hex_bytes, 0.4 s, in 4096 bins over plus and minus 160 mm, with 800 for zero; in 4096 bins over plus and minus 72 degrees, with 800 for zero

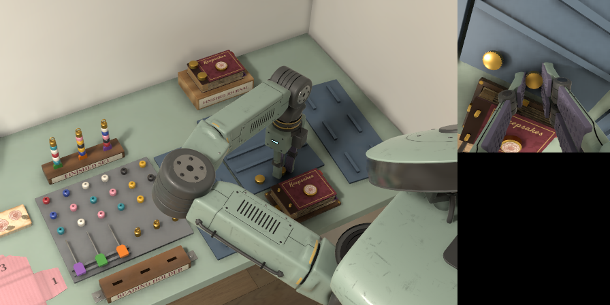R 142 1301 1136, 0 100 0, 55 1 83, 20. Base. Camera 1328, 1 74 67, 100 -2 0

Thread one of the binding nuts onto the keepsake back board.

7FB7F67458017FF7B2DFB800800800
